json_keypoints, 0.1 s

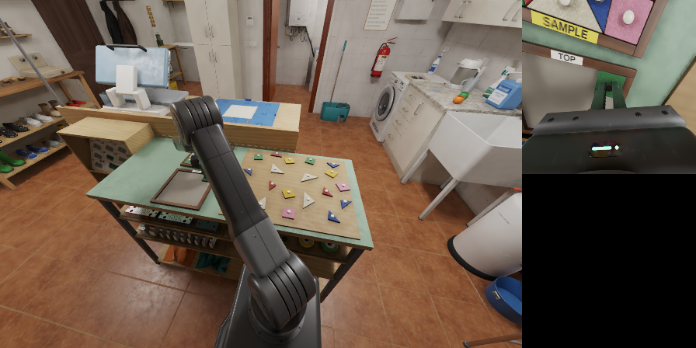R 542 424 28, 0 0 -100, 33 -94 0, 12. Base. Head 11 42. Camera -86 19 666, 73 14 -67, 20 -98 0
{"arm": {"points": [542.4, 423.6, 148.4, 536.9, 438.8, 28.4, 547.3, 409.0, 28.4]}, "base": [0.0, 0.0, 0.000], "head": [0.197, 0.732]}

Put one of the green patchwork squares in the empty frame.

{"arm": {"points": [542.3, 423.5, 148.4, 534.1, 446.5, 28.5, 550.0, 400.7, 28.4]}}
